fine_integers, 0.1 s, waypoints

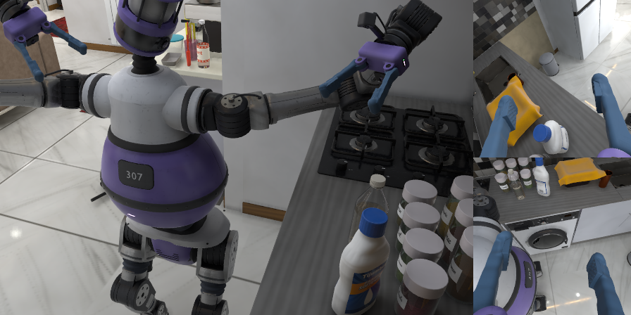R 288 -53 481, 12 77 -62, 91 -34 -25, 100. L 258 557 473, 74 -46 -50, -58 -81 -11, 100. Camera 969 579 787, -79 -27 -55, -32 95 0
28822,-5317,48060,-20096,-12235,-7270,10000,25769,55723,47269,23989,-8549,14426,10000

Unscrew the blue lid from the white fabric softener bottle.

28841,-5317,48054,-20095,-12234,-7264,10000,26628,56782,45398,24622,-11764,13474,10000
